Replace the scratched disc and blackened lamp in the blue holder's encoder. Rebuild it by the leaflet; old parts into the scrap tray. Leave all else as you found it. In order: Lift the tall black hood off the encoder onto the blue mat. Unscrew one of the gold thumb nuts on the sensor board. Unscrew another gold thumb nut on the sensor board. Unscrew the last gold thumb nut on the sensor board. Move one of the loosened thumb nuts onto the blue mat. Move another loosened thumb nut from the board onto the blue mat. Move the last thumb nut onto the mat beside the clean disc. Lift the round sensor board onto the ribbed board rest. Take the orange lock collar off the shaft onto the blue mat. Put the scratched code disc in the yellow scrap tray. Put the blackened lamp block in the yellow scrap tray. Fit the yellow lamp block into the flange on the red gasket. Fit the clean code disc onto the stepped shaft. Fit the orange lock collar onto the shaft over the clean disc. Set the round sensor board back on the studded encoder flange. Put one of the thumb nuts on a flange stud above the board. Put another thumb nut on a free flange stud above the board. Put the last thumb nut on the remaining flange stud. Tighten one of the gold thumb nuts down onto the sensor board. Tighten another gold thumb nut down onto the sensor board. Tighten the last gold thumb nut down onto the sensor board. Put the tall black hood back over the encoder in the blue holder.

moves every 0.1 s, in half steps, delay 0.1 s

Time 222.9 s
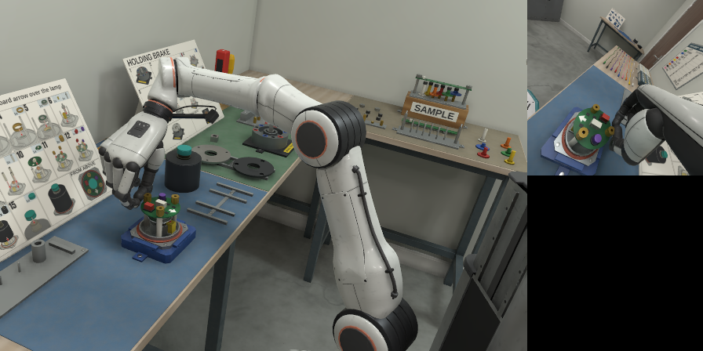C527 R455638469497600494458493409000t521560652i527576657m509562593r486560583l469558575e541571436

R527502563t503507497i503484492m500501499r500501499l501500499
R504506554t501508497m500501496r500501497l500501497
R484502530r500501496l500501497
R485500512m500501497r500501497l500501498
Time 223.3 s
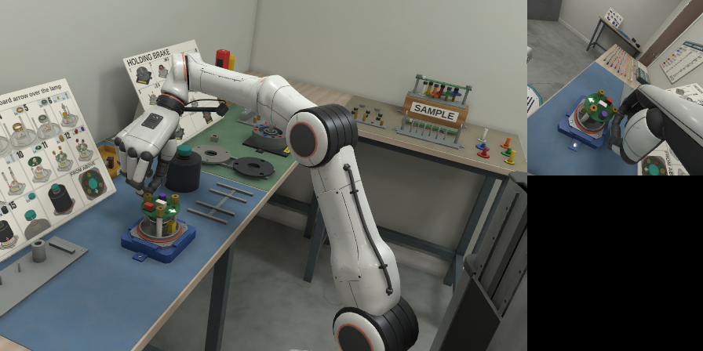C527 R458638482497600493457492410000t525559652i528574657m509563593r486560583l469558575e540575443

Rt501507497m500501498r499501498l500501498
Rm500501498
Rt500505498i500491495m500500498r499501498
R501492498t500501500i500496498m500501496r500501497l500501497
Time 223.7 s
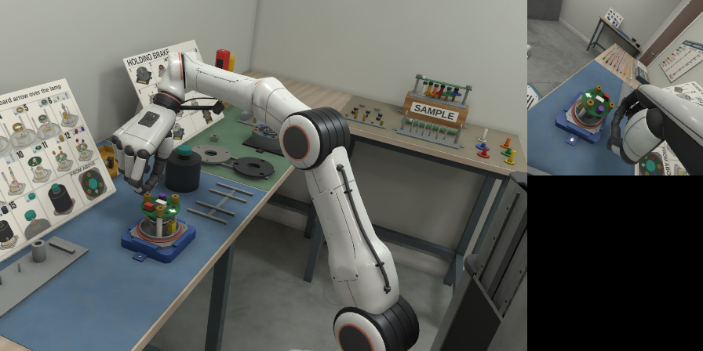C527 R456638483497600493457493410000t525559652i528574657m509564590r486560580l468559572e538577445

R502480497t499497501i499499499m500500498r500501498l500501499
R503468495t500497501i500500499m500499503r500499502l501499502
R506464494m500498506r500498505l502498505
R504470493m500499507r500498505l501498505
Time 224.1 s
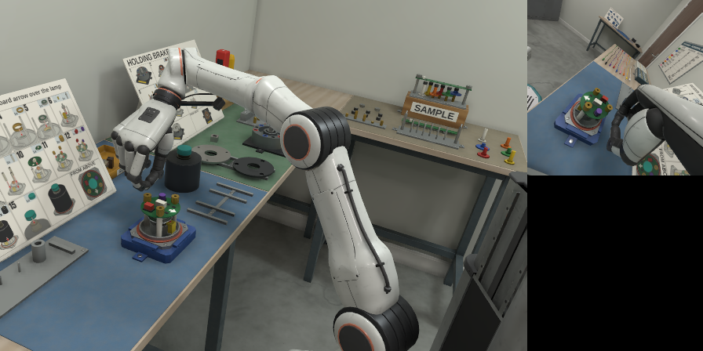C527 R456635483497600493457493410000t524556653i527575657m509564588r486561579l468560571e538576444

R502484497t500503499i500496498m500499505r501499504l501499504
Rt501507497i501492496m500500502r500500501l500500501
Rt501508496i502492495m500501497r500501497l500501498
Rt500502499i501497498m500500496l500501497
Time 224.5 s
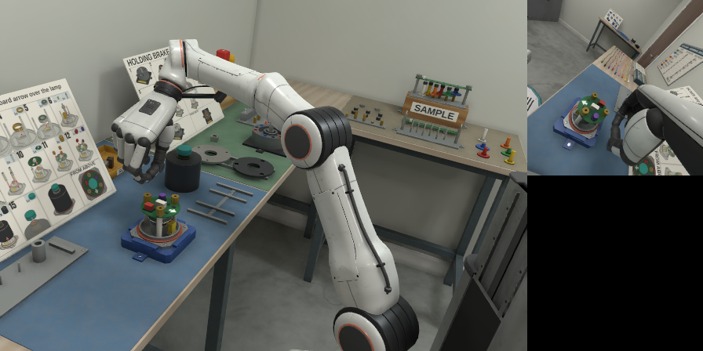C527 R456631482497600493457493410000t524557653i527574656m509562595r486559584l469558577e538576444

Rt500498501i500501500m500500496r500501496l501501497
Rm500500499r500501500l501500500
Rm500500503r500500502l501499502
Rt500501500i500499500m500499505r500499504l501498504
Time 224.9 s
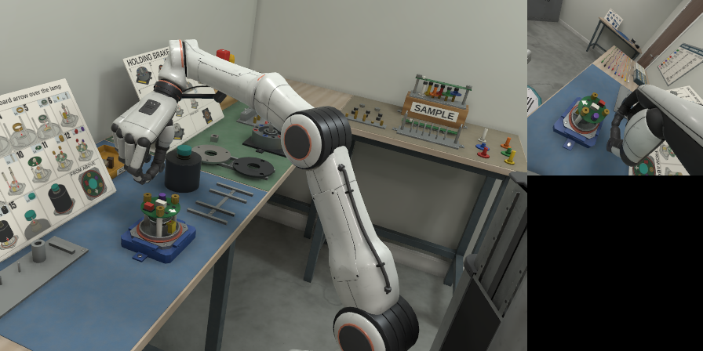C527 R456631482497600493457493410000t524556653i528575656m509563591r486560580l469559573e538576444

Ri500499501l501499502
Rt500493508i498512512m499500510r499499502l501500501
Rt498471521i498539523m498506543r499499503l501500501
Rt495445523i503560520m498539573r500499506l500499502
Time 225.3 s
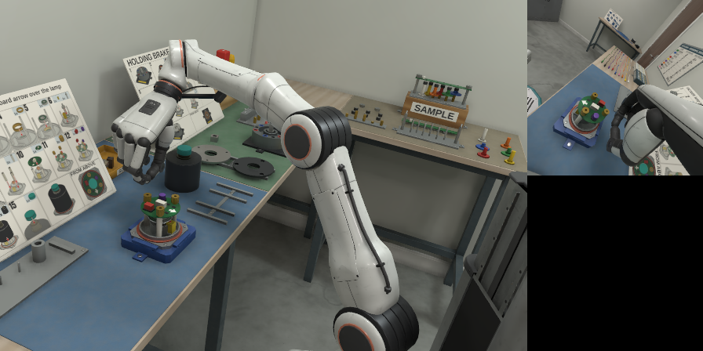C527 R456631482497600493457493410000t524554655i527577661m509562598r486559584l470557577e538576444

Rt497444513i503554506m499573567r500499507l500500504
Rt501463501i507533496m502577535r500499507l500500504
Rt501481496i505515496r500500503l500500504
Rm502520500r500500502
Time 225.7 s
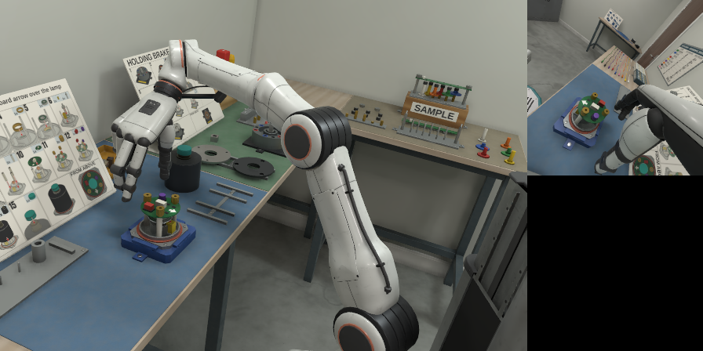C527 R456631482497600493457493410122t521493678i530644678m507629678r486557592l469557581e538576444

Ri501501500
Rl501499501
Rl501499501
Rl501499501
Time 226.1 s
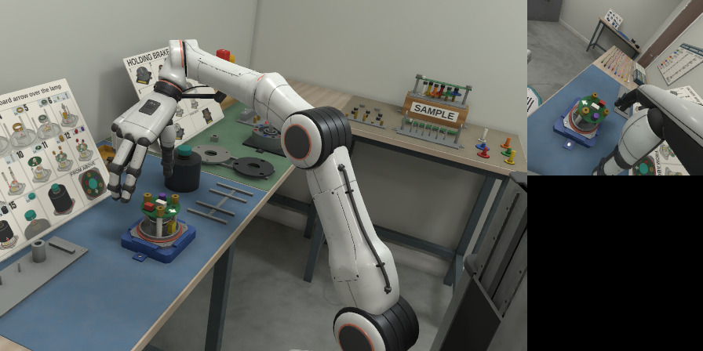C527 R456631482497600493457493410136t521484675i533649677m509649678r486557594l469556583e538576444

R503498502500502500500t500507502i500495501m500499500
R511492532500518500500t500513502i500490501m500493500
R520486574501536498500t500517502i501486501m500489500
R527484597502546497500t500511500i501488500m500489500
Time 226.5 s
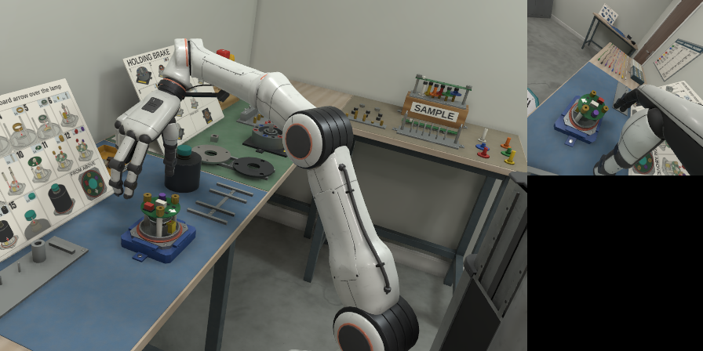C527 R457630487497600494449493414126t521494677i533640678m509644678r486557594l470555584e539576445

R530486601504550498500t500502500i500496500m500489500
R529486601506550499500t500501500i500497500m500496500
R528484600506550499500t500501500m500496500
R528484600506550499500t500504500i500499500m500501500r500500499
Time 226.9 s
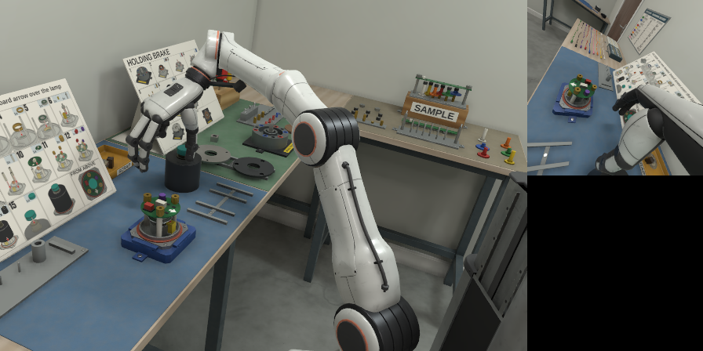C527 R463627510498600496421496438110t521501677i534632678m509633678r486557594l470555584e543578451

R528484600506550499500t500499500m500499500
R524490590506544499500t500501500i500499500m500498500
R521496576506538499500t500507500i500495500m500495499r500500497l500500498
R514500546504524498500t500498500i500501500m500500499r500500501l500500501
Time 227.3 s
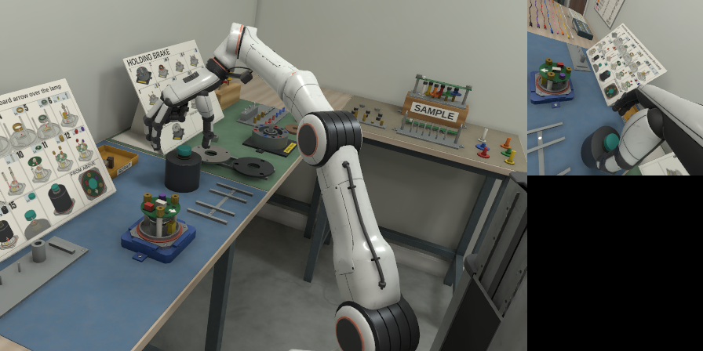C527 R468625530499600498405499469107t521503677i534630678m509631678r486557594l470555584e546581457

R505498515t500498500i500501500m500501500r500500501l500500501
hold
R501498498
R501498498502500501500m500499500
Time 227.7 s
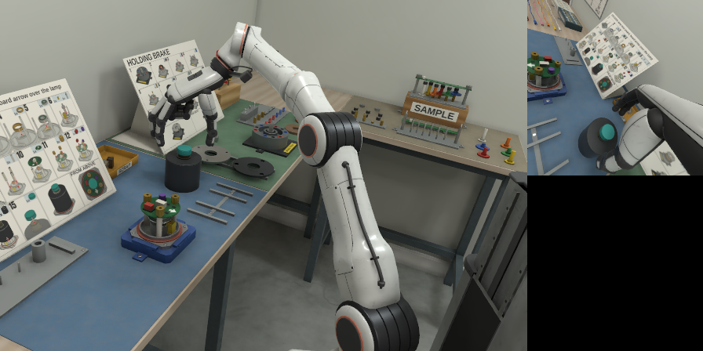C527 R469625535500600499403500476107t521503677i534630678m509631678r486557594l469555584e547582459

hold
hold
R501526498t500499500m500498500
R501554498t500501500
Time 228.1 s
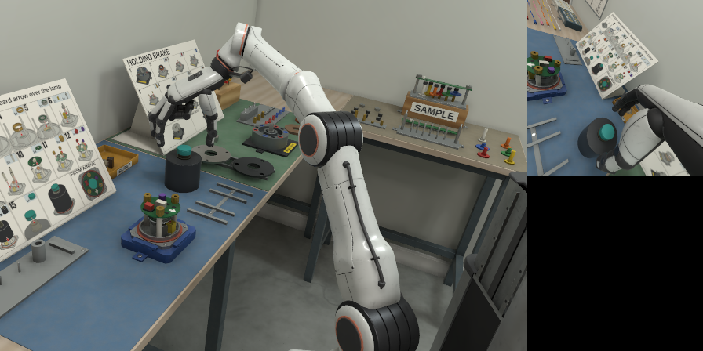C527 R469626535500600500403500476106t521503677i534630678m509630678r486557594l469555584e547581458

R499566497t500509500i500496500m500495500r500500497l501500498
R499560497t500502500i500499500m499500500r499500500l501500500
R500546496t500506500i500496500m500496500r500500499l500500499
R502526497t500496499i500501500m500502500r500500501l500500501
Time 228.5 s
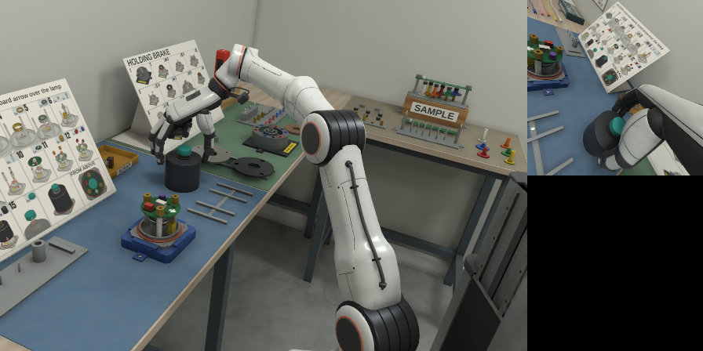C527 R469640535500600499403500476099t521507677i534628678m509627678r486557593l470555584e548580457

R501508498
Rr500500501
R501498498
Rt500504500i500498500m500497500
Rt500510500i500493500m500491500
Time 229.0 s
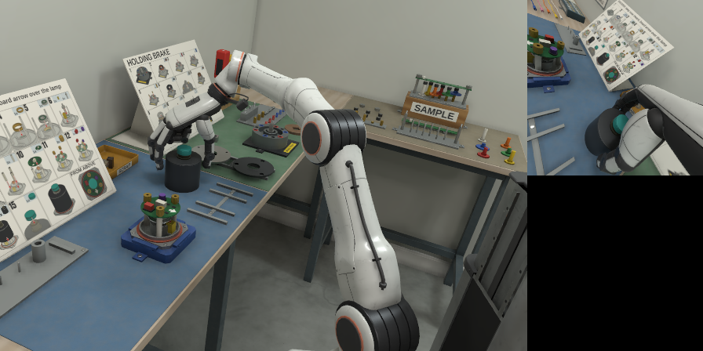C527 R469642534500600500403500476103t521504676i534629678m509629678r486557594l470555584e548580456

Rt500514500i500489500m500488500
Rt500512500i500489500m500488500
Rt500507501i500499500m500497500r500500499
Rt501525499i499492500m500491499r500501496l501501497
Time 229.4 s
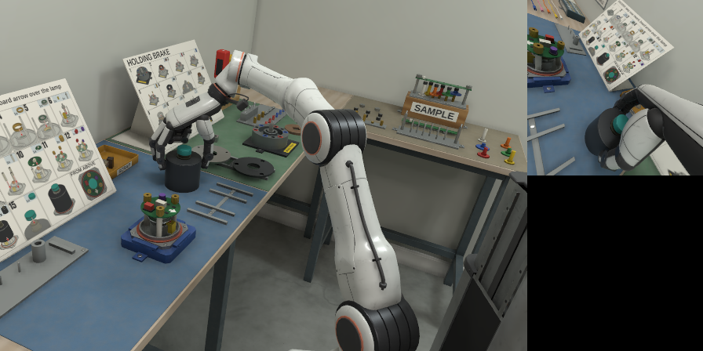C527 R469642534500600500403500476089t521511676i534621678m509620678r486557594l470555584e548580456

Rt503542494i498484499m500483496r500500496l501501496
Rt503546492i498479498m500479495r500500496
Rt503545492i498477498m500476495r500500496l501501496
Rr500500496
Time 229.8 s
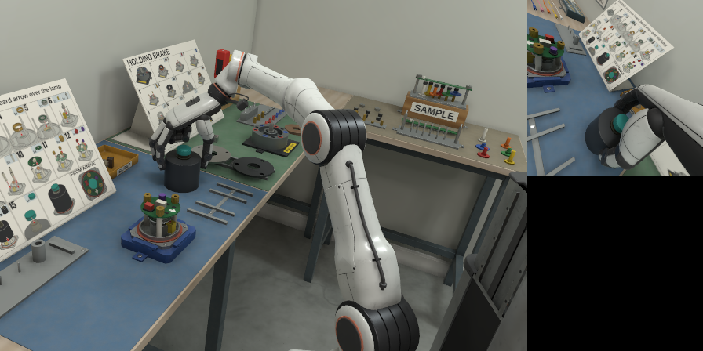C527 R469642534500600500403500476086t522514677i534622678m509621678r486557589l470556580e548580456

Rt503545491r500501496l500501497
Rr500501496l500501497
hold
R501494494r499501496l500501497
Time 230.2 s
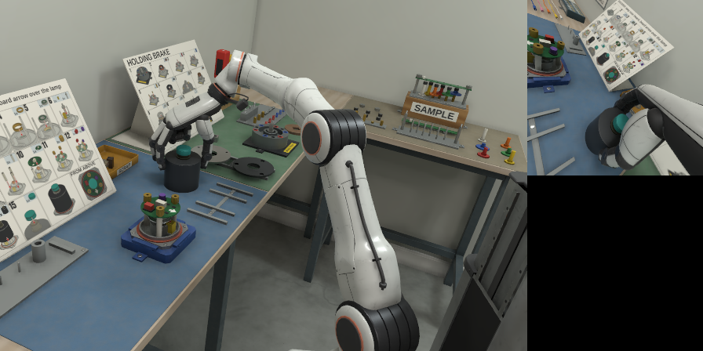C527 R469642534500600500403500476086t522514677i534622678m509621678r486558584l470558576e548580456

R501466468
R498436438
R498422412r500502498l500501498
R499430398
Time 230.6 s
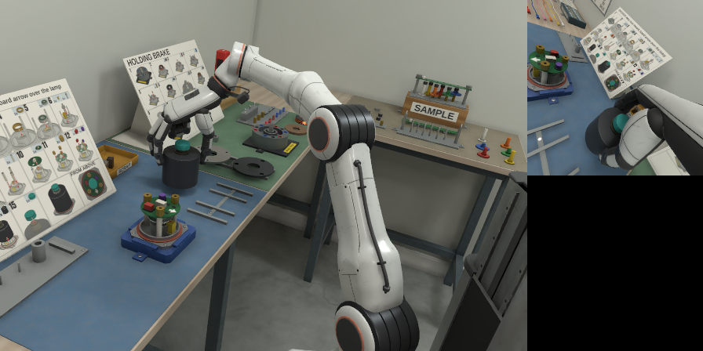C527 R469634526499600500403499476086t522514677i534622678m509621678r486559581l469559573e550575451

R499430391
R498432393
R497432390
R498432386498500499500
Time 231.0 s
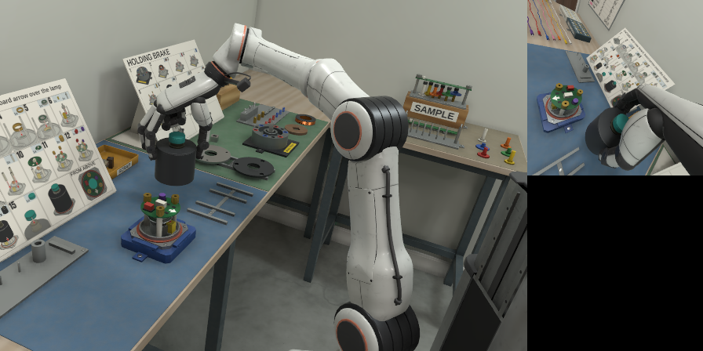C527 R468619503499600501403500476086t522514677i534622678m509621678r486560580l469560572e557564432

R497450383
R499474384
R498492393
R500498406
